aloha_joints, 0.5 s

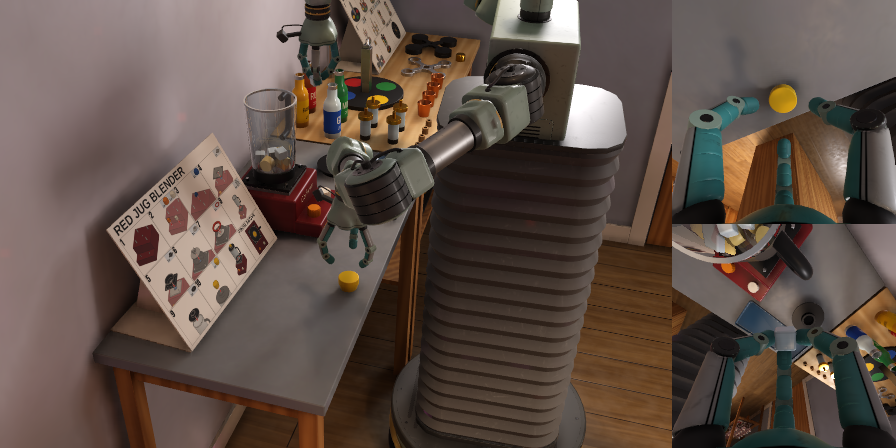R joints 114 24 -109 93 -98 97 -62, 512 -105 328, -1 0 -100, 11 -99 0, 17, tips 0 -18 146, 18 11 146, -9 5 142. L joints 76 60 -104 129 -139 89 -43, 348 273 90, 0 0 -100, 0 -100 0, 64, tips 0 40 146, 35 -20 147, -34 -20 146. Torso joints 465. Base. Camera 57 1598 1084, 20 -81 -56, -97 -23 0
[1.323, 1.044, -1.810, 2.252, -2.424, 1.559, -0.749, 0.45, 0.000, 0.040, 0.146, 0.035, -0.020, 0.147, -0.034, -0.020, 0.146, 1.985, 0.427, -1.898, 1.629, -1.712, 1.692, -1.084, 0.12, 0.000, -0.018, 0.146, 0.018, 0.011, 0.146, -0.009, 0.005, 0.142, 0.465, 0.000, 0.000, 0.000]

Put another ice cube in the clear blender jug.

[1.324, 1.043, -1.810, 2.253, -2.424, 1.559, -0.748, 0.45, 0.000, 0.039, 0.146, 0.034, -0.020, 0.146, -0.035, -0.020, 0.146, 1.939, 0.021, -1.917, 0.990, -1.649, 1.817, -1.360, 0.02, 0.000, -0.007, 0.141, 0.007, -0.003, 0.139, -0.006, 0.004, 0.141, 0.464, 0.000, 0.000, 0.000]
